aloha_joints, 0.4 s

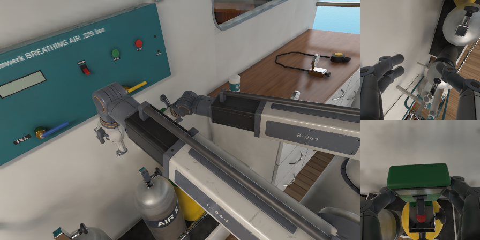R joints -19 89 116 -14 -41 108, 743 27 156, 76 9 -65, 13 -99 0, 65, tips 0 -42 145, 12 40 147, -12 40 147. L joints 8 106 102 -5 -79 1, 656 281 255, 44 16 -88, -88 -14 -46, 53, tips 0 36 145, 12 -35 146, -12 -35 146. Torso joints 677. Camera 89 346 715, 66 -41 -63, -63 -76 -17
[0.146, 1.854, 0.102, -0.091, -1.371, 0.025, 0.42, 0.000, 0.036, 0.145, 0.012, -0.035, 0.146, -0.012, -0.035, 0.146, -0.331, 1.551, 0.116, -0.243, -0.710, 1.888, 0.52, 0.000, -0.042, 0.145, 0.012, 0.040, 0.147, -0.012, 0.040, 0.147, 0.677]

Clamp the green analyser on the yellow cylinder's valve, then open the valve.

[0.146, 1.853, 0.101, -0.091, -1.370, 0.025, 0.43, 0.000, 0.035, 0.146, 0.012, -0.035, 0.147, -0.012, -0.035, 0.147, -0.331, 1.568, 0.116, -0.238, -0.726, 1.880, 0.40, 0.000, -0.005, 0.135, 0.012, 0.009, 0.140, -0.012, 0.009, 0.140, 0.678]
